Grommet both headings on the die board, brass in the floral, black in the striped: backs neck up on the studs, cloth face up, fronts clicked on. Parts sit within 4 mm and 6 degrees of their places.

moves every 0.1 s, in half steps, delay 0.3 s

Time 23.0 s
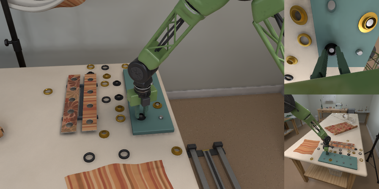C538 R506691450500600500593500538025e564534415

R500502500500500500513
R500500500
R500498500
R500492500
R498482499
R491474495
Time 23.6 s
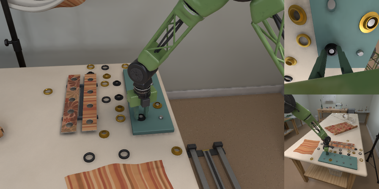C538 R506692450501600500593499538037e564535416

R466472482500498500500
R442478467500494500500
R425486459500492500500
R422494456500492500500
R418500455500492500500
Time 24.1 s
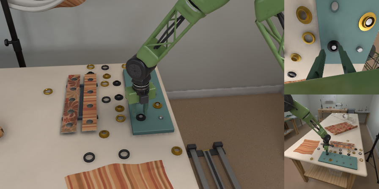C538 R502687448500600500592500538038e565533413

R418502455499492502500
R424506457499492502500
R431514461500492500500
R450520472500494500500
R473522485
